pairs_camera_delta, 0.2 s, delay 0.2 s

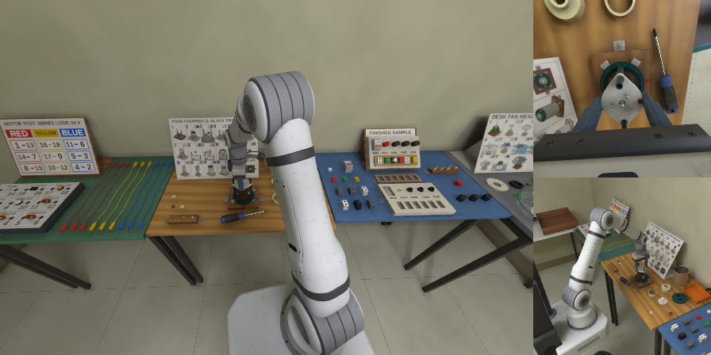R -106 20 820, 0 70 71, 3 71 -70, 62. Base. Camera 710, 0 -71 -71

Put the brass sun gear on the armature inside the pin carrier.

position x=+0 y=-4 z=-4 rotation rx=+0.1 ry=+0.0 rz=+0.0 grip=+15 | base forward=+0 left=+0 turn_left=+0.0
